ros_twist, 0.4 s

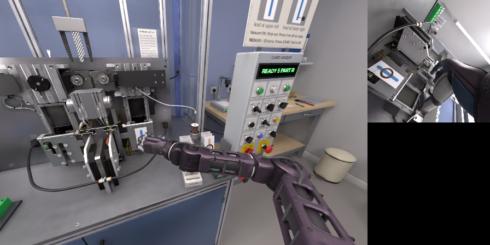R 588 -58 220, 100 0 0, 0 100 0, 35, tips 13 6 94, 13 72 95, 5 36 63, -8 34 55, -18 33 50. Base. Head -20 26. Camera 137 -34 496, 85 -31 -44, -34 -94 0

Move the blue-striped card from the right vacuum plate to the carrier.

twist: {linear: {x: 0.071, y: 0.020, z: -0.033}, angular: {x: 0.00, y: 0.00, z: 0.00}}
gripper: {position: 0.035}
thumb: {thumb_x: 0.000, thumb_y: 0.000, thumb_z: 0.000}
index: {index_x: 0.000, index_y: 0.000, index_z: 0.000}
middle: {middle_x: 0.000, middle_y: 0.000, middle_z: 0.000}
ring: {ring_x: 0.000, ring_y: 0.000, ring_z: 0.000}
little: {little_x: 0.000, little_y: 0.000, little_z: 0.000}
cmd_vel: {linear: {x: 0.000, y: 0.000}, angular: {z: 0.000}}
head: {pan: 0.00, tilt: 0.00}
